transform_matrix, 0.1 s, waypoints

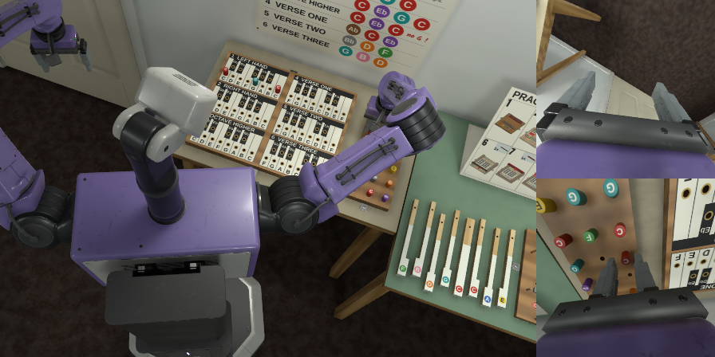R 415 -568 65, 0 0 -100, 41 91 0, 29. L 520 271 254, 0 0 -100, 0 100 0, 94. Base. Camera -269 -92 1290, 40 -11 -91, -8 -99 8
right matrix: -0.914 0.405 0.001 0.415 0.405 0.914 -0.002 -0.568 -0.001 -0.001 -1.000 0.065; gripper: 0.029
left matrix: -1.000 0.000 0.002 0.520 0.000 1.000 0.000 0.271 -0.002 0.000 -1.000 0.254; gripper: 0.094
base: 0.000 0.000 0.000

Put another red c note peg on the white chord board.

right matrix: -0.914 0.405 0.001 0.415 0.405 0.914 0.005 -0.568 0.001 0.005 -1.000 0.056
left matrix: -1.000 0.000 0.002 0.521 0.000 1.000 0.000 0.270 -0.002 0.000 -1.000 0.254
